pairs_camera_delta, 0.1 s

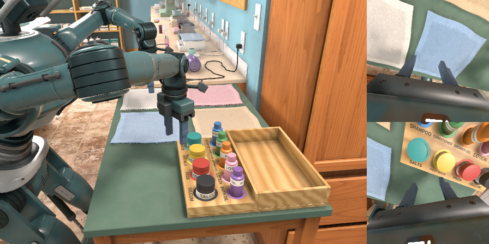R -21 38 850, 2 88 47, 63 36 -69, 56. L -127 -136 1146, 3 90 43, 18 42 -89, 58. Base. Camera 522, -2 -89 -45

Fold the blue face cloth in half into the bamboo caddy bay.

R: position x=-10 y=-5 z=+13 rotation rx=-0.1 ry=-4.5 rz=-2.3 | L: position x=-1 y=+3 z=+3 rotation rx=+0.2 ry=+8.0 rz=+4.1 | base forward=+0 left=+0 turn_left=+0.0
